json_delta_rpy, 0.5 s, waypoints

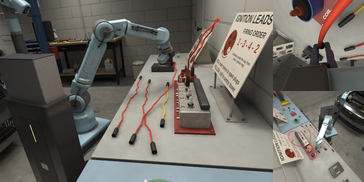R 480 -411 136, 42 -14 -90, -80 41 -44, 16. Base. Camera -602 -761 409, 81 46 -37, 46 -88 -9

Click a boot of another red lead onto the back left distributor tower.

{"arm": {"position": {"x": -39.1, "y": -33.8, "z": 35.2}, "rotation": {"roll": -22.2, "pitch": 13.8, "yaw": 19.8}, "grip": 0.00}, "base": {"forward": -0.2, "left": -0.1, "turn_left": 0.0}}
